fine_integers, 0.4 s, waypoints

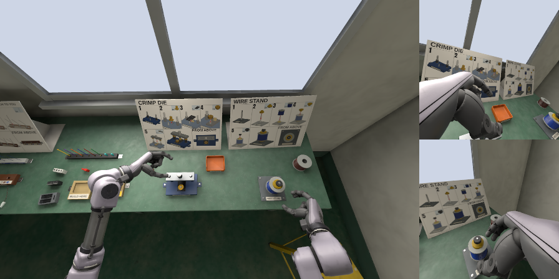R 316 -315 191, 42 39 -82, 68 -74 0, 50, tips 14 14 124, 23 79 125, 5 80 125, -11 40 66, -27 38 59. L 441 172 232, -7 -82 -57, -100 9 0, 37, tips 15 -11 125, 24 -81 126, 5 -44 74, -11 -40 66, -27 -38 59. Base. Head 0 62. Camera 224 0 872, 47 0 -88, 0 -100 0
31556,-31471,19061,-26137,-10184,-8131,5022,1444,1424,12436,2342,7925,12523,500,7967,12503,-1131,4017,6607,-2706,3769,5943,44057,17221,23215,15585,-16997,8128,3667,1510,-1072,12466,2358,-8106,12567,500,-4372,7411,-1129,-3994,6620,-2706,-3768,5944,0,0,0,11,10824

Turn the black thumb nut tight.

done
